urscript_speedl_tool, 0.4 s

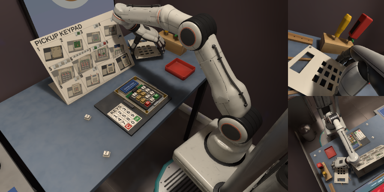R 27 649 980, 0 100 9, 96 -3 28, 136, tips 22 -25 168, 30 138 179, 6 139 178, -18 139 173, -39 137 151. Base. Camera 1542, 1 73 69, 100 -1 0

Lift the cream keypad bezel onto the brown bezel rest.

speedl(in_tool([-0.001, 0.000, 0.030, 0.00, 0.00, 0.00]), a=5)
rq_move(15)
set_thumb([0.002, -0.005, 0.000])
set_index([0.001, 0.005, -0.001])
set_middle([0.002, 0.002, 0.000])
set_ring([-0.002, 0.003, -0.001])
set_little([0.000, 0.000, 0.000])
set_base([0.000, 0.000, 0.000])
